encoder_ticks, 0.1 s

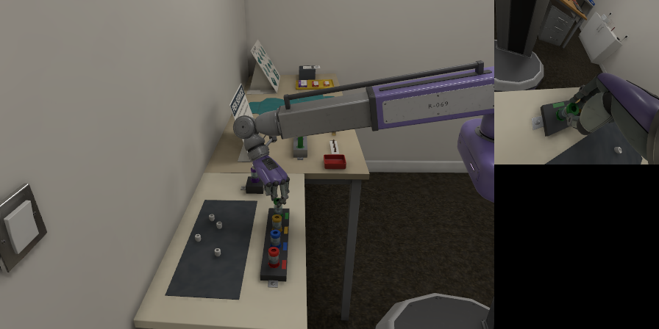R joints -6 80 220 26 -108 -137, 635 128 75, -1 2 -100, -81 58 2, 19, tips 15 28 121, 24 62 123, 6 62 123, -8 29 64, -17 31 56. Torso joints 697. Base. Camera 423 1030 671, 28 -84 -46, -96 -29 -6
1981,2958,220,2343,816,494,19,15,28,121,24,62,123,6,62,123,-8,29,64,-17,31,56,697,0,0,2048

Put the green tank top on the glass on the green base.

1981,2953,221,2342,821,491,4,17,42,117,23,55,121,6,55,120,-8,29,63,-16,31,57,697,0,0,2048
